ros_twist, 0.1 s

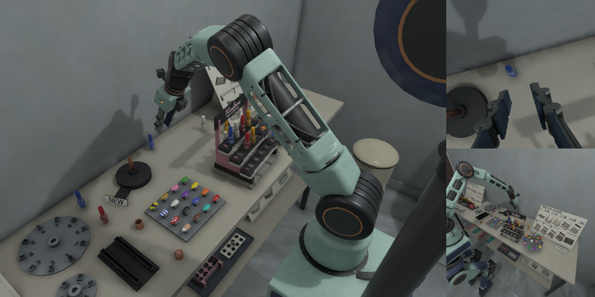R 689 -117 140, 41 0 -91, 0 -100 0, 33. Base. Camera -22 472 796, 46 -60 -65, -79 -61 0

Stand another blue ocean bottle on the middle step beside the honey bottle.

twist: {linear: {x: 0.120, y: 0.048, z: -0.093}, angular: {x: 0.03, y: -0.03, z: 0.01}}
gripper: {position: 0.033}
cmd_vel: {linear: {x: 0.000, y: 0.000}, angular: {z: 0.00}}
